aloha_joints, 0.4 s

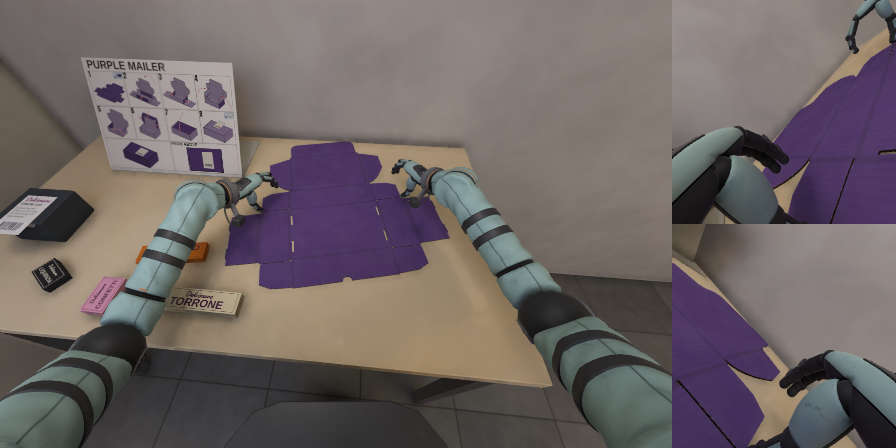R joints 48 27 -18 67 53 -41 9, 709 -182 828, 37 22 -90, 86 27 42, 62, tips 14 2 105, 17 76 105, 4 76 105. L joints 38 26 -9 80 66 -53 -5, 653 185 829, 33 -28 -90, -80 43 -42, 64, tips 10 1 104, 18 -75 105, 3 -75 105. Torso joints 212. Base. Head 0 42. Camera 160 1 1328, 62 0 -78, 0 -100 0
[0.671, 0.456, -0.151, 1.397, 1.155, -0.931, -0.089, 0.79, 0.010, 0.001, 0.104, 0.018, -0.075, 0.105, 0.003, -0.075, 0.105, 0.833, 0.473, -0.309, 1.175, 0.925, -0.722, 0.155, 0.76, 0.014, 0.002, 0.105, 0.017, 0.076, 0.105, 0.004, 0.076, 0.105, 0.212, 0.000, 0.000, 0.000, -0.002, 0.734]

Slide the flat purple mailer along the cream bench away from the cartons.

[0.651, 0.364, -0.195, 1.481, 0.980, -0.941, 0.050, 0.77, 0.015, -0.001, 0.104, 0.018, -0.075, 0.106, 0.004, -0.076, 0.105, 0.692, 0.605, -0.276, 1.339, 1.043, -0.739, 0.122, 0.82, 0.012, -0.003, 0.104, 0.017, 0.075, 0.105, 0.004, 0.076, 0.106, 0.212, 0.000, 0.000, 0.000, -0.005, 0.732]
